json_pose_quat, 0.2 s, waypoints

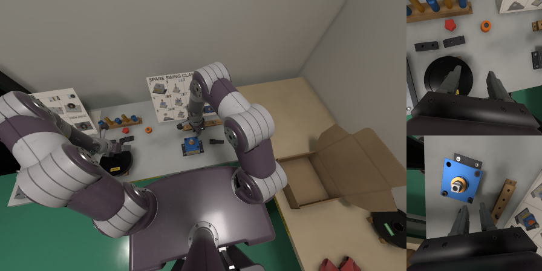R 427 -61 122, 1 0 -100, 90 44 1, 27. L 396 338 165, 36 -14 -92, -35 -94 0, 60. Base. Camera 5 -11 902, 45 -9 -89, -20 -98 0
{"right": {"position": [0.427, -0.061, 0.122], "rotation": [0.002, 0.528, 0.849, 0.003], "gripper": 0.027}, "left": {"position": [0.396, 0.338, 0.165], "rotation": [0.037, 0.965, -0.175, 0.191], "gripper": 0.060}, "base": [0.000, 0.000, 0.000]}

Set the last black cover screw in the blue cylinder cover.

{"right": {"position": [0.444, -0.070, 0.125], "rotation": [0.001, 0.348, 0.938, 0.003]}, "left": {"position": [0.397, 0.338, 0.165], "rotation": [0.038, 0.965, -0.179, 0.191]}}
